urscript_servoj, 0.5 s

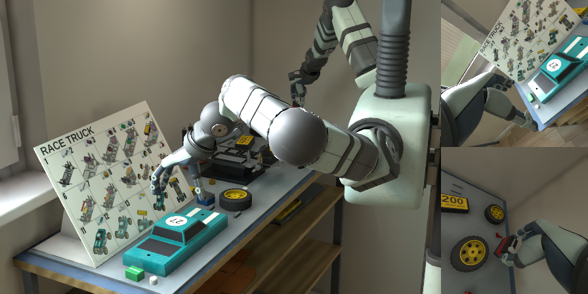R joints 149 27 -57 97 -14 -6 4, 378 -646 150, 0 0 -100, 60 -80 0, 22, tips 13 15 104, 13 61 105, 5 38 53, -9 36 47. L joints 151 63 52 129 65 -1 -37, 444 257 214, 1 0 -100, -98 18 -1, 81, tips 13 10 103, 18 -89 104, 3 -89 105, -11 -90 102. Torso joints 675. Base. Camera -19 1421 772, 29 -89 -35, -95 -30 -1
servoj([2.5962, 0.4710, -0.9881, 1.6904, -0.2476, -0.1056, 0.0764]) # right
rq_move(185) # right
set_thumb([0.013, 0.015, 0.104]) # right
set_index([0.013, 0.061, 0.105]) # right
set_middle([0.005, 0.038, 0.053]) # right
set_ring([-0.009, 0.036, 0.047]) # right
servoj([2.6331, 1.1047, 0.9090, 2.2478, 1.1382, -0.0196, -0.6433]) # left
rq_move(0) # left
set_thumb([0.013, 0.010, 0.103]) # left
set_index([0.018, -0.089, 0.104]) # left
set_middle([0.003, -0.089, 0.105]) # left
set_ring([-0.011, -0.090, 0.102]) # left
set_torso([0.675])
set_base([0.000, 0.000, 0.0000])

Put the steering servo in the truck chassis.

servoj([2.5305, 0.1095, -0.7077, 1.8278, 0.0811, -0.2414, 0.6354]) # right
rq_move(233) # right
set_thumb([0.015, 0.037, 0.099]) # right
set_index([0.016, 0.040, 0.099]) # right
servoj([2.6353, 1.1060, 0.9097, 2.2501, 1.1393, -0.0203, -0.6419]) # left
